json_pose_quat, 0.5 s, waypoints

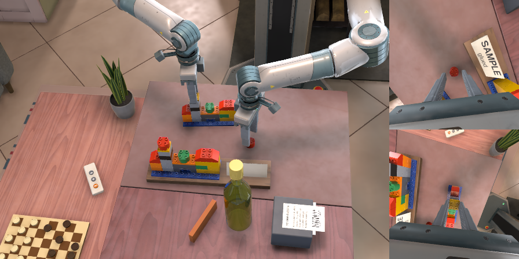R 604 -127 129, 0 0 -100, -95 -30 0, 31. L 656 78 49, 0 0 -100, 99 -12 0, 50. Base. Camera 1542 347 1323, -54 -28 -80, -35 93 -10
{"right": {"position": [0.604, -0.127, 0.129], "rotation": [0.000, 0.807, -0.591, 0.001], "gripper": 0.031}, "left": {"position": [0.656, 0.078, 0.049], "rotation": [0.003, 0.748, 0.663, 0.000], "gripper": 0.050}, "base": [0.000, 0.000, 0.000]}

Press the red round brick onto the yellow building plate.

{"right": {"position": [0.606, -0.127, 0.118], "gripper": 0.000}, "left": {"position": [0.657, 0.079, 0.021]}}
